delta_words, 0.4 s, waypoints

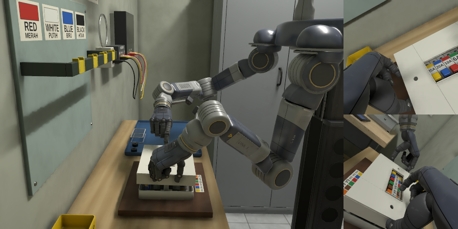R -12 362 928, 2 92 -39, 0 -39 -92, 43, tips 15 4 124, 15 80 125, 6 45 62, -10 43 56, -22 41 51. L -9 386 734, 0 97 26, 100 0 -1, 30, tips 15 -16 124, 15 -77 125, 6 -44 74, -10 -40 67, -22 -39 60. Base. Camera 483, 1 26 96, 100 -2 0

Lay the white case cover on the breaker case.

R up 2 away 5 tipnear 14 close 16t500509500i500500500m500500500r500500499l501499501 L down 5 away 1 tipaway 0 open 1t503500500i500500500m500500500l500500500
